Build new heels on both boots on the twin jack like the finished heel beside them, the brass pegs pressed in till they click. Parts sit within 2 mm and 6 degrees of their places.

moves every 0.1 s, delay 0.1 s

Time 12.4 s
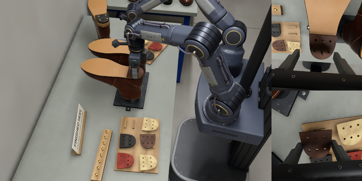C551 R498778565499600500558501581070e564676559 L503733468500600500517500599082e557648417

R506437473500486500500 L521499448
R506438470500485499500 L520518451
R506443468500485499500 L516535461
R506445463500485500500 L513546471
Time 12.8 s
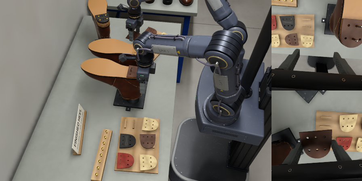C551 R500751552500600500539500592070e573663553 L511740447500600500516500599082e567646405

R509452456500485500500 L510554478500501500500
R510461451500487499500 L508556484500501500500
R509476453500490500500 L506558487
R508491462500493500500 L504555490
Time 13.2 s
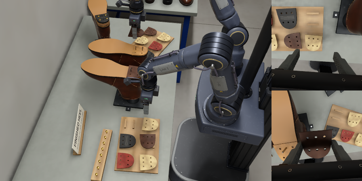C551 R503734532500600500520500598070e578657547 L514764439500600500517500598082e558648408

R506500473499495500500 L504549493
R504504485e496501500 L503537496
R502503494500499500500 L502525499
L501515499
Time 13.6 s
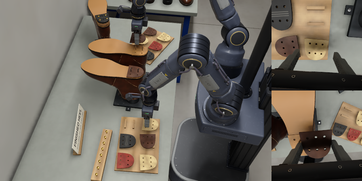C551 R504735524500600500516500599070e577656545 L515782437500600500517500598082e545654415

L501506499
L501501500
hold
L501499500500501500500
hold
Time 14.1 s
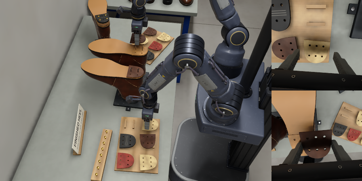C551 R504735524500600500515500599070e577656545 L515784437500600500517500598082e543655415

hold
R503500494 L502502500
R504501487 L503505500
R505501481 L504506499
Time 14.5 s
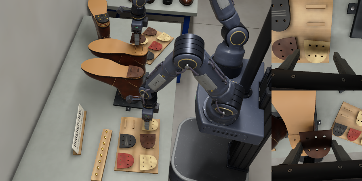C551 R504735523500600500515500599070e577656544 L515785437500600500518500598082e542656416

R506501478 L504506499500499501500
R506501479 L503506499
R504501484 L501507500
R502500492 L501510500
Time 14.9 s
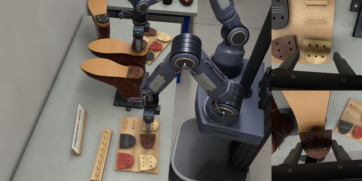C551 R506736514500600500515500599070e576655541 L516788436500600500517500598082e540657418

R502501498 L501512500
R502504500 L501510500
R501507500 L500506500
R501505500
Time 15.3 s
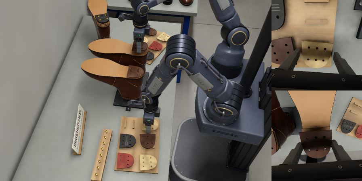C551 R506737513500600500515500599070e576656541 L516792436500600500517500598082e537660420

R501502500
L501500500
L501500500
hold
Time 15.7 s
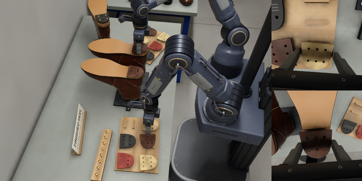C551 R506739513500600500515500599070e575656541 L516793436500600500517500599082e537660420

hold
R501508500
R501516500500500500512 L501499500500500500481
R501512500
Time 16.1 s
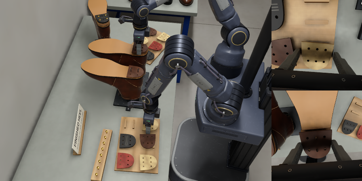C551 R506742513500600500515500599070e574657541 L516793436500600500517500598082e537660420

hold
hold
hold
hold
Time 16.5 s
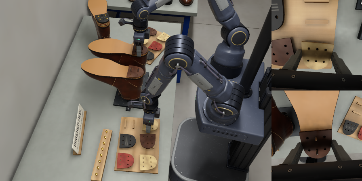C551 R506743513500600500515500599070e574657541 L516793436500600500517500598071e537660420

hold
L501499500500500500490
hold
R501494500 L501494500
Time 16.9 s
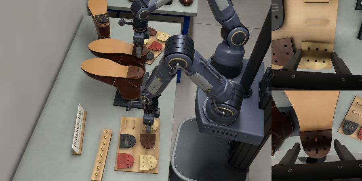C551 R506743512500600500515500599082e574657541 L516793436500600500517500598071e537660420

R501488502 L501487500
R502479508500501500500 L500477502
R502473519500503500500 L499466505
R502476538500504500500 L497453508
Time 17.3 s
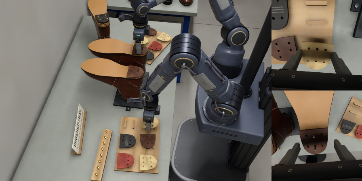C551 R507735516500600500517500598082e577655542 L516784437500600500517500599071e544655416

R502483555500505500500 L495442511
R503499561500506500500 L495439514
R502513562500506500500 L494438516
R502524560500506500500 L493439517
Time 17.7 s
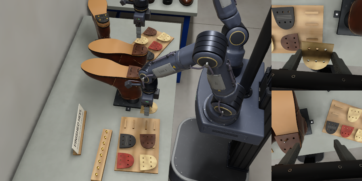C551 R508734542500600500526500597082e583655550 L513757443499600500517500599071e561647408

R502531555500507500500 L492442518500499499500
R502539552500508500500 L490443524
R502542548501507501500 L487450530
R502545545501507501500e489520521 L481469541
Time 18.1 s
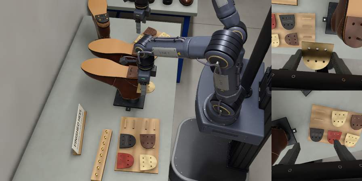C551 R509750565500600499536500593082e581660558 L509733453500600500517500599071e566645408

R502547543500507500500 L477490550500499500500
R502550540500506500500 L479504547
R503551537501506500500 L484509537
R502544528501505501500 L490509523500500501500
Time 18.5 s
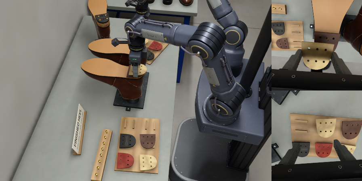C551 R510773583501600500545500589082e574672567 L500732472501600500516500599071e554648421

R501534517500503501500 L495507512
R501525509 L498504505
R501515503501501500500
R501506500
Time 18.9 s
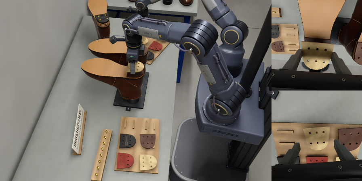C551 R510784588500600500548500588082e571679571 L499734476500600500516500599071e552650424

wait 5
L501500499
hold
hold
hold
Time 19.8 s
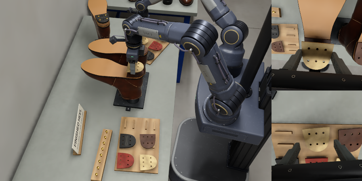C551 R510785588500600500548500588082e571679570 L499735476500600500516500599071e552650424

R501506500 L501503498
R501512500 L500506498
R501514500 L500508499
R501513499 L501509500
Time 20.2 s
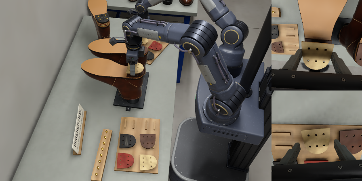C551 R510789588500600500548500588082e569681571 L499737476500600500516500599071e551650425

R501510499 L501513499
R501506499 L501516498501499500500
L501510499
hold
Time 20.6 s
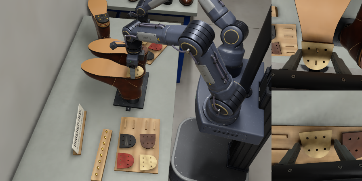C551 R511793588500600500548500588082e568683572 L499742476500600501515499599071e550651425

hold
R500500499499500500481 L501502498499500500511
hold
hold
L501502500
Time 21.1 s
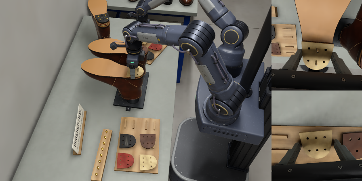C551 R510793588500600499548501588081e568683572 L499742475500600501515499599082e550651425

hold
hold
R501498500 L501498499
R501493500 L501494499
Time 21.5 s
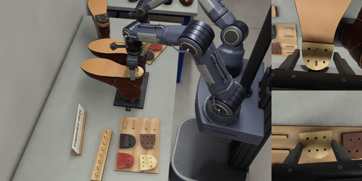C551 R511793588500600499548501588070e568683572 L499742476500600500515500599082e550651425

R501487498501500500490 L501488498
R501478492501499500500 L500480491
R500469485500498500500 L499475480
R499459472500496500500 L497476462500499500500
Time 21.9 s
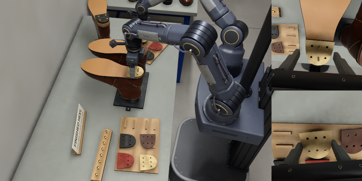C551 R510784585500600500547500588070e571677569 L498735472500600500515500599082e553649422

R499454462500495500500 L495482447500498500500
R499453457500495500500 L494494440500498500500
R499453455500494500500 L494506439500498500500
R500455454500493500500 L495516442500498500500
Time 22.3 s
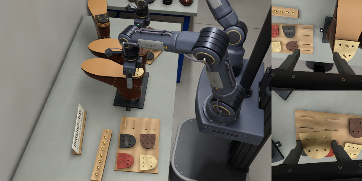C551 R509764567500600500539500592070e576665560 L495732448500600500512500599082e559647410

R500455453499492500500 L495522443500498500500
R499455453499492499500 L495528445500498500500
R499458453500493499500e507489486 L496533449499498500500
R499459451500493500500 L496537451499497500500
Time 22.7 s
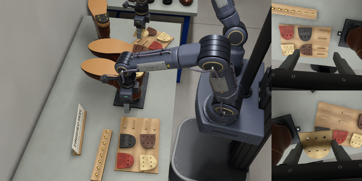C551 R508745547500600500528500596070e581657553 L492744424500600500509500600082e559649404

R499461449500493500500 L496539453
R499466446500494500500 L496541456500498500500
R499474446499495500500 L496543458500498500500
R500490453499496500500 L497545460500498501500
